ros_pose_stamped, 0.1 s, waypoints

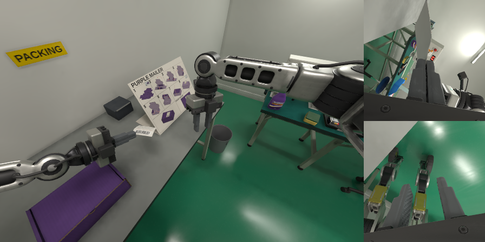R 444 -72 213, -21 0 -98, 42 -90 -9, 36. L 415 178 199, 69 -67 -28, 37 0 93, 0. Base. Head 0 45. Camera 122 0 562, 71 0 -71, 0 -100 0
right_pose: {position: {x: 0.4439, y: -0.0722, z: 0.2135}, orientation: {x: -0.970, y: -0.221, z: 0.102, w: 0.022}}
right_gripper: {position: 0.0355}
left_pose: {position: {x: 0.4149, y: 0.1779, z: 0.1993}, orientation: {x: 0.689, y: 0.404, z: 0.159, w: 0.580}}
left_gripper: {position: 0.0000}
base: {forward: 0.0000, left: 0.0000, turn_left: 0.000}
head: {pan: 0.001, tilt: 0.784}

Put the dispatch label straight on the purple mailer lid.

right_pose: {position: {x: 0.4438, y: -0.0707, z: 0.2135}, orientation: {x: -0.970, y: -0.220, z: 0.103, w: 0.023}}
left_pose: {position: {x: 0.4148, y: 0.1794, z: 0.1992}, orientation: {x: 0.687, y: 0.406, z: 0.160, w: 0.582}}
base: {forward: 0.0000, left: 0.0000, turn_left: 0.248}
head: {pan: -0.004, tilt: 0.774}
